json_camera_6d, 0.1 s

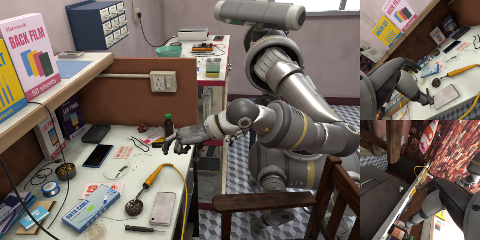R 187 56 1069, -93 30 20, -3 51 -86, 56, tips 12 -7 104, 13 85 105, 5 37 62, -8 34 55, -18 33 50. L 4 93 720, -28 81 51, 95 30 6, 72, tips 12 3 104, 20 -82 105, 5 -81 105, -8 -33 55, -18 -33 50. Camera 1386, -6 -86 -50
{"right": {"position": [0.187, 0.056, 1.069], "rotation": [0.361, 0.809, 0.464, -0.025, 0.506, -0.862], "gripper": 0.056, "thumb": [0.012, -0.007, 0.104], "index": [0.013, 0.085, 0.105], "middle": [0.005, 0.037, 0.062], "ring": [-0.008, 0.034, 0.055], "little": [-0.018, 0.033, 0.050]}, "left": {"position": [0.004, 0.093, 0.720], "rotation": [0.103, -0.506, 0.857, 0.953, 0.297, 0.060], "gripper": 0.072, "thumb": [0.012, 0.003, 0.104], "index": [0.020, -0.082, 0.105], "middle": [0.005, -0.081, 0.105], "ring": [-0.008, -0.033, 0.055], "little": [-0.018, -0.033, 0.050]}}

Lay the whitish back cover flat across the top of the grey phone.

{"done": true}
